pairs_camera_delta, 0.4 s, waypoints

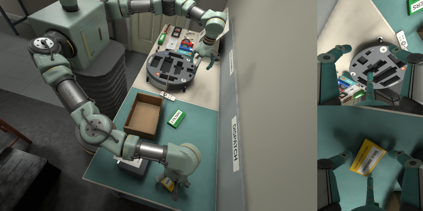R 54 300 643, -12 59 80, -78 -56 29, 97, tips 0 -56 147, 49 28 147, -49 28 147. L 224 -219 848, -12 59 80, -50 66 -56, 98, tips 0 57 146, 49 -28 146, -49 -28 146. Base. Camera 710, 11 -59 -80

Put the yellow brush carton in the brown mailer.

R: position x=-1 y=+5 z=+6 rotation rx=+0.0 ry=+0.1 rz=+0.0 grip=-5 thumb thumb_x=+0 thumb_y=+4 thumb_z=+0 index index_x=-3 index_y=-2 index_z=+0 middle middle_x=+3 middle_y=-2 middle_z=+0 | L: position x=+0 y=+0 z=+0 grip=+1 thumb thumb_x=+0 thumb_y=+0 thumb_z=+0 index index_x=+0 index_y=+0 index_z=+0 middle middle_x=+0 middle_y=+0 middle_z=+0 | base forward=+0 left=+0 turn_left=+0.0
